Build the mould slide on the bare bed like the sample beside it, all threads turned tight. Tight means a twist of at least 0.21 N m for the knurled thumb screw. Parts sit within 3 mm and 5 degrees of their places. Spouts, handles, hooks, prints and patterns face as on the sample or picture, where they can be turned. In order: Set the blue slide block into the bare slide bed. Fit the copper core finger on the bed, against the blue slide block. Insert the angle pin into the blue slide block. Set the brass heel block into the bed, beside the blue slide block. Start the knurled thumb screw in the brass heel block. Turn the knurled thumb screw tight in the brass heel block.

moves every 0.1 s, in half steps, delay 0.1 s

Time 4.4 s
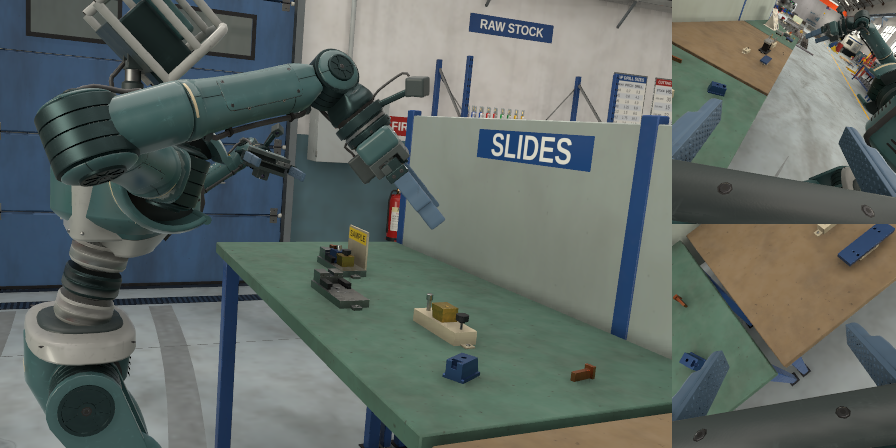C509 R535528455568573495490503401110e437510417 L471531630546511412416474453110e386567660

hold
B502499496
B507495487
B515490474
B522485461
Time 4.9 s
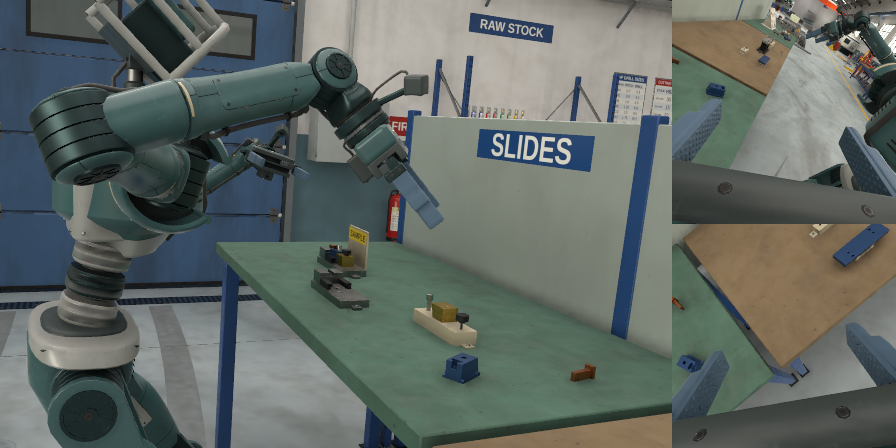C509 R534528451568573493488503401110e437510417 L475531628543511411414475455110e389567661

B528481449
B532477440
B536474433
B538472428
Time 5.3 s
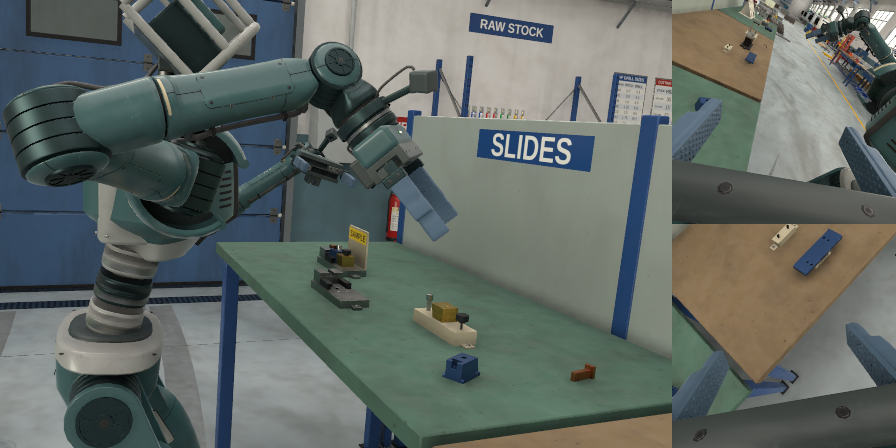C509 R534528429566573483472503404110e432510411 L504531613528511405408474470110e421567659

B539471425
B539471425
B538472428
B536474434
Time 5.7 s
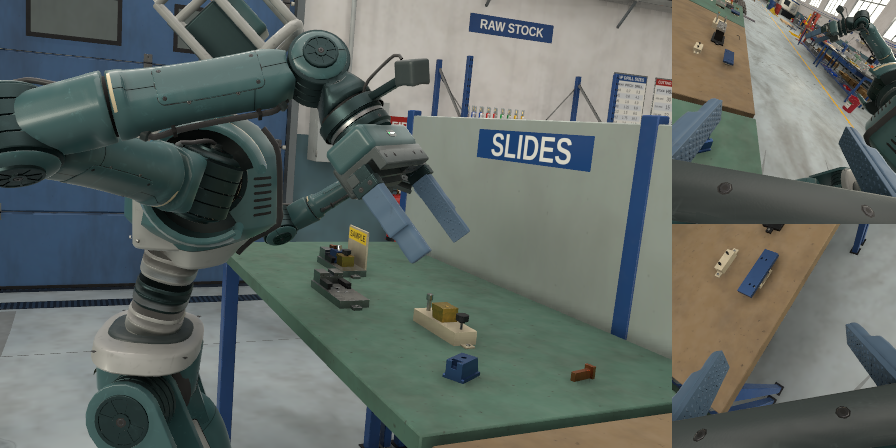C509 R527528398561573468451503413110e424510404 L539531584506511401404474491110e468567648

B532477441
B527481449
B521486461
B514490473
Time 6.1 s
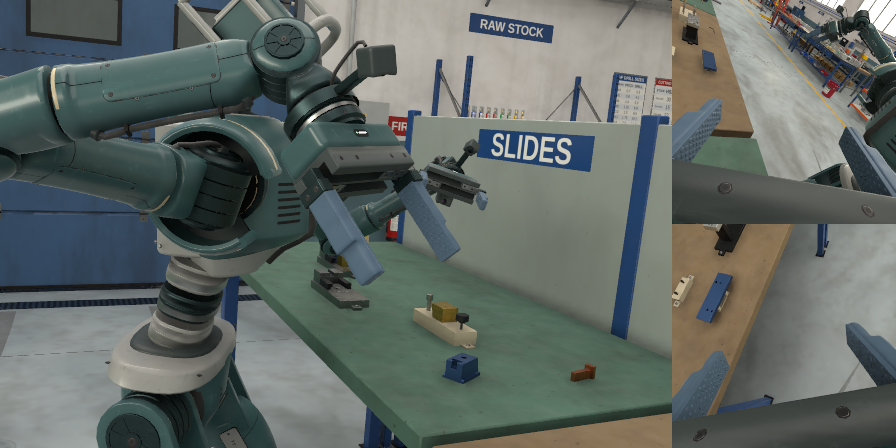C509 R517528376554573458437503422110e416510399 L561532557489511401404474508110e505567631

B507495486
hold
hold
hold
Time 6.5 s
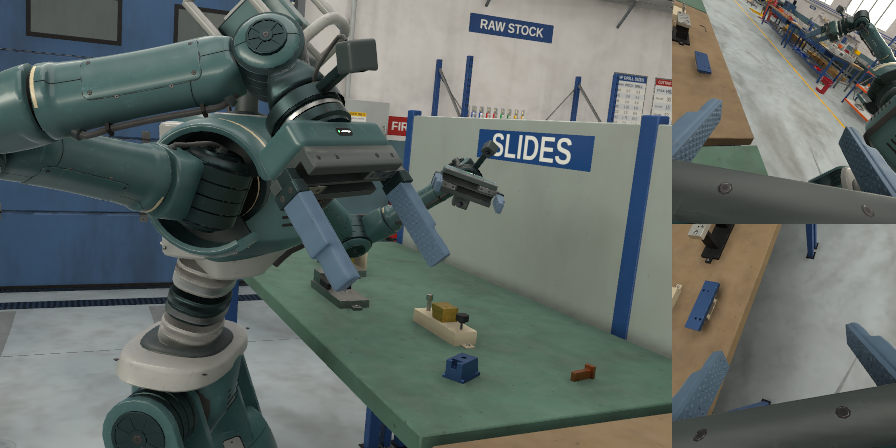C509 R514528371553573456434503425110e414510398 L565531551485511402404474511110e514567625

hold
hold
hold
hold
L502502498
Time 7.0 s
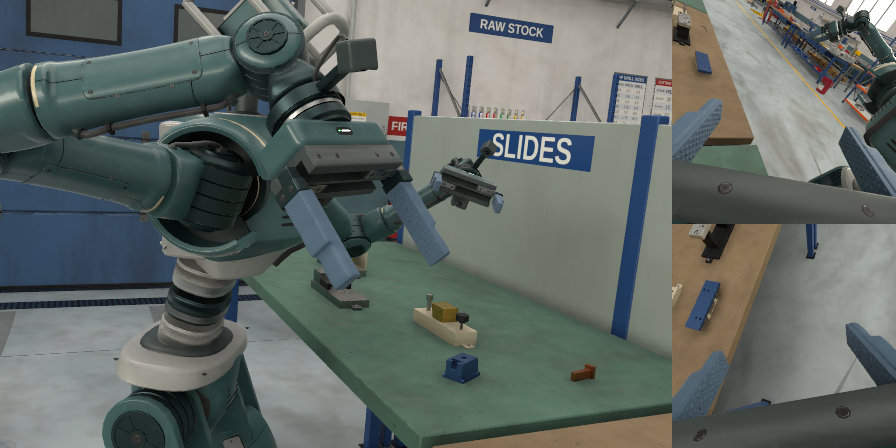C509 R514528372553573456434503425110e414510398 L565531551486511402404474511110e514567626

L503514491504502497500
L507534482510506490500
L512556474518510485500
L514576463523514480500e526494485
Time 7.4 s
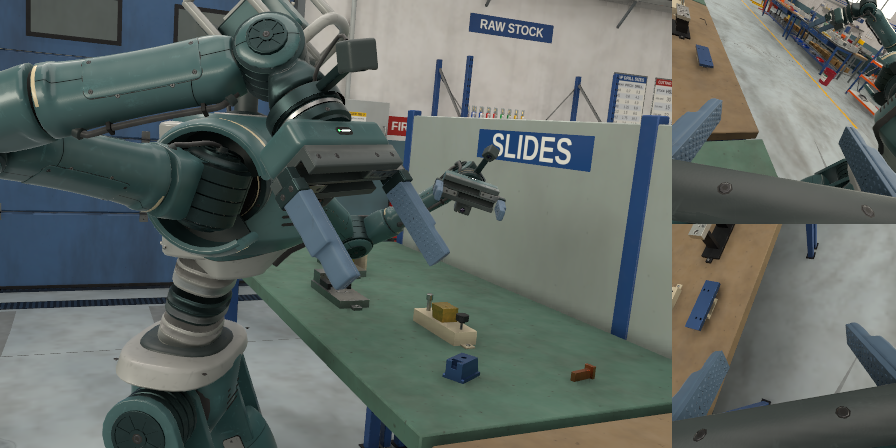C509 R514528371553573456434503425110e414510398 L566537549483517403403478513110e515567624

L513594459528520475500e530490485
L511606459534524472500e535490480
L508614464537530469500e536490475
L503616473539534469500e538486473
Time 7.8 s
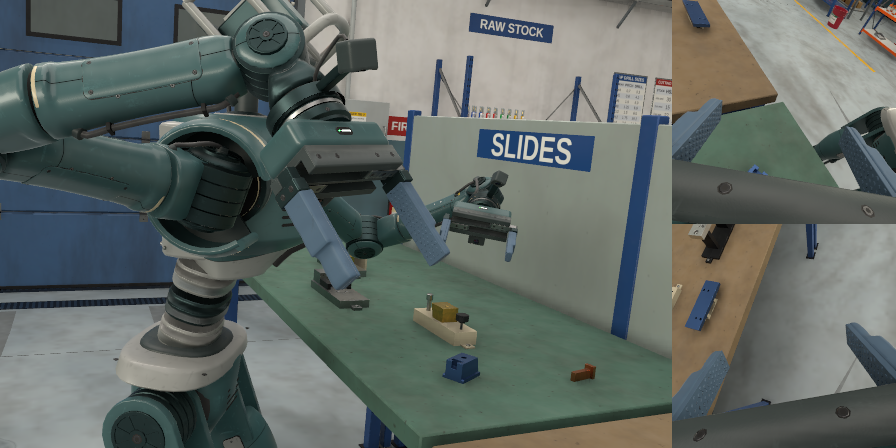C509 R514528371553573456434503425110e414510398 L568558539474542413404493526110e521566620

L501610486539538471500e536484475
L501600496538538473500e534484476
L501586506534536476500e529484479
L502570510529530481500e523484484
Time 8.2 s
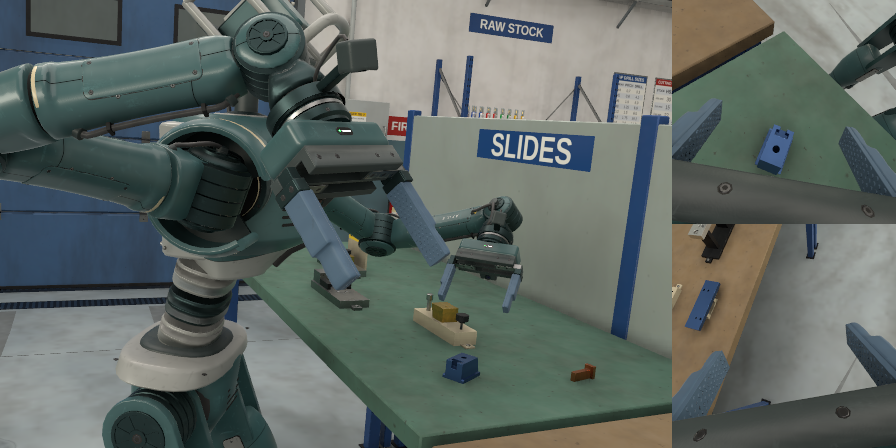C509 R515528371553573456434503425110e414510398 L569581536464570439415502552110e529563615

L502550512524524486500e518488487
L502530510515516491500e511492492
L501512506508506497500
L500502502
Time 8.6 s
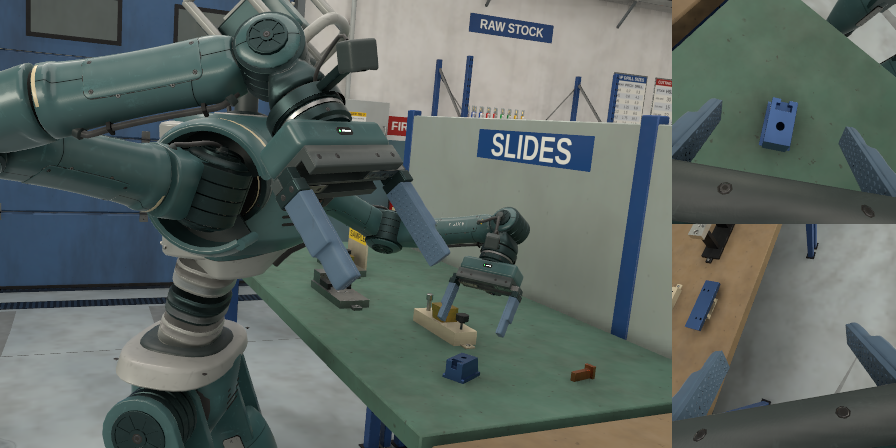C509 R515528371553573456434503425110e414510398 L569591539463582456424501565110e533560612

L500500500500500500500
hold
L500500498500500500460
L498512498500500500460
L498534500498500500460
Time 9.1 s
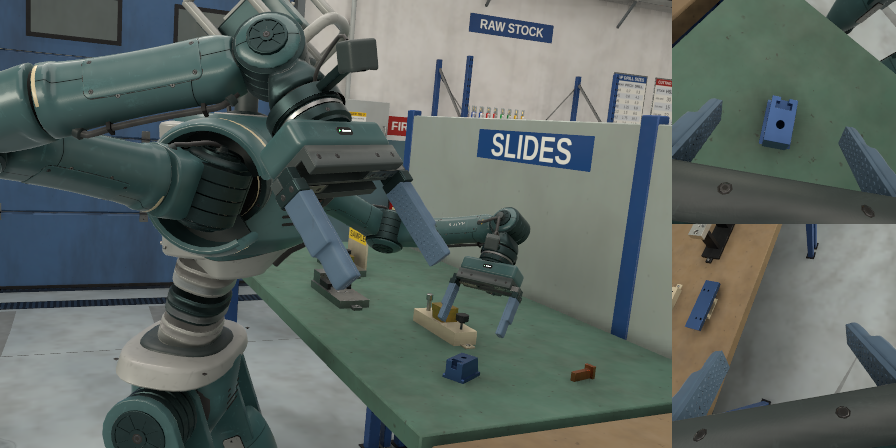C509 R515528371553573456434503425110e414510398 L569591539463582456424500565106e534560611

L500546500498500500461
L500544500500500500500
L500530498
hold
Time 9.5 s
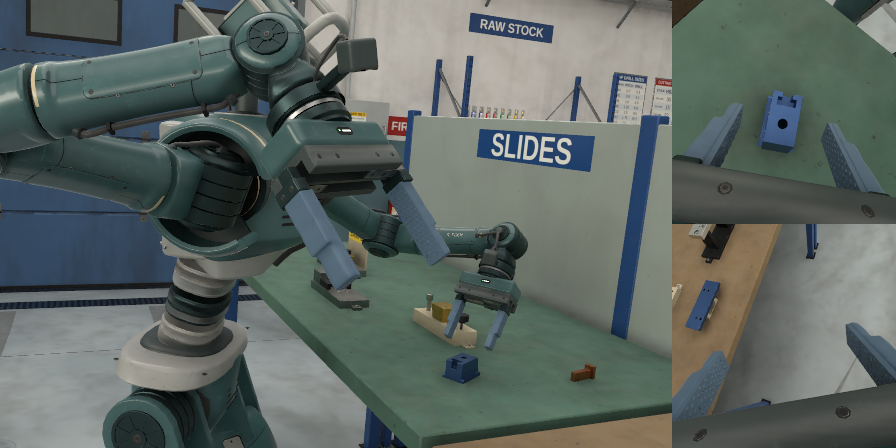C509 R515528371553573456434503425110e414510398 L569599539463582456424501565070e532563611

hold
L498502500
L493514497
L491528496502500500500
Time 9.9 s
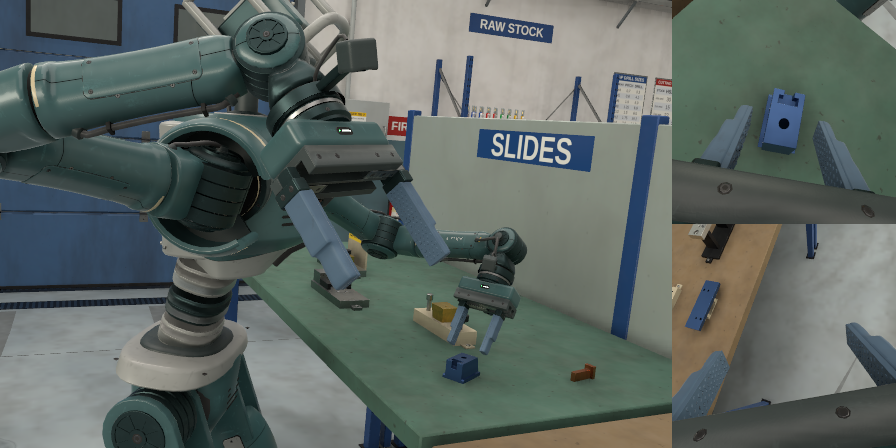C509 R515528371553573456434503425110e414510398 L569601538463582456424501565058e532563611

L491532494
L493528493
L495516495
hold
